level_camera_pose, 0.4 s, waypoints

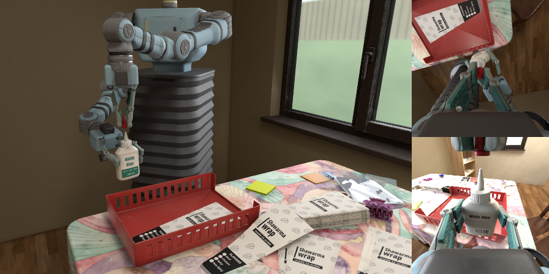R -220 309 833, 69 26 -67, -70 0 -72, 64. L -221 198 832, 0 100 0, -97 0 -26, 13. Camera 466, 0 28 96, 100 -1 0
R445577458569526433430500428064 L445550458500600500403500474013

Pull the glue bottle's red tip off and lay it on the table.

R445577458569526433430501428060 L445549458500600500403500474000
